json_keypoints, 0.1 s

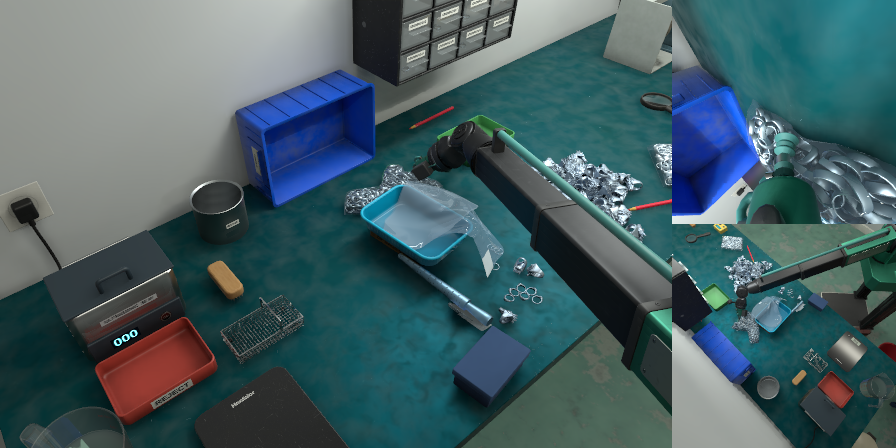R 954 423 12, 17 70 -70, -33 -63 -71, 40. Camera -62 425 798, 73 12 -68, 13 -99 -4
{"arm": {"points": [933.3, 339.1, 95.9, 963.5, 441.5, 33.5, 943.8, 403.9, -9.0]}}

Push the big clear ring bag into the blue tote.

{"arm": {"points": [931.8, 341.4, 94.9, 962.2, 443.8, 32.5, 942.4, 406.2, -9.9]}}
